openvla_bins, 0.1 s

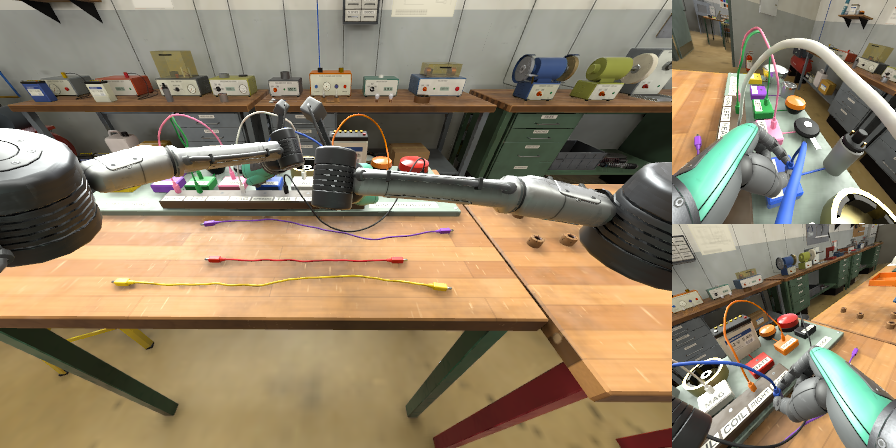R 12 -78 488, -37 12 92, 87 -32 38, 2, tips 12 32 125, 16 54 126, 7 44 67, -10 41 60, -22 41 54. L -195 -147 636, 2 6 100, 100 -1 -2, 0, tips 14 -35 124, 17 -57 125, 6 -45 66, -10 -42 58, -22 -41 53. Base. Head 0 27. Camera 1222, 0 -77 -64

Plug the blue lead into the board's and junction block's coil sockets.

128 128 128 128 128 128 0 128 128 128 128 128 128 128 128 128 128 128 128 128 128 128 128 130 130 128 128 128 1 129 124 126 129 132 126 128 128 126 128 128 128 128 128 128 128 128 128 128 128
